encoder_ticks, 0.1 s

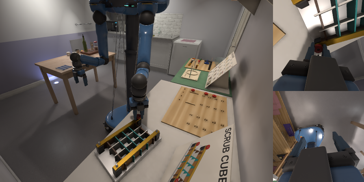R joints 4 -4 119 0 -115 -4, 396 -237 880, 0 0 -100, 0 -100 0, 94. L joints 20 29 79 0 -108 20, 570 391 902, 0 0 -100, 63 -77 0, 28. Torso joints 701. Base. Camera 1052 610 1400, -77 -37 -53, -44 90 1
2093,2005,3405,2048,737,2003,94,2272,2372,2950,2049,823,2271,28,701,0,0,2048

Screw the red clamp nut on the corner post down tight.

2092,2003,3407,2048,737,2003,94,2273,2371,2954,2049,820,1963,0,701,0,0,2048
